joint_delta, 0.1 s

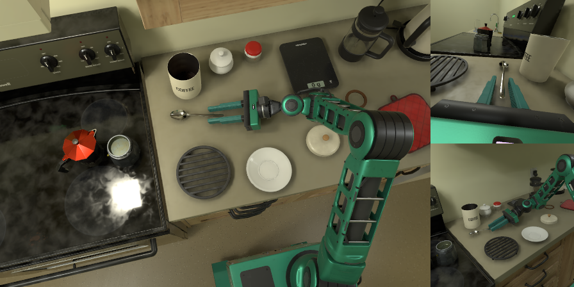R joints 21 40 11 111 -68 12 117, 851 150 10, 21 93 -30, 98 -22 0, 34. Camera 415 236 1023, 31 -7 -95, -22 -98 0

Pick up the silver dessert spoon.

R500501500500501500500466
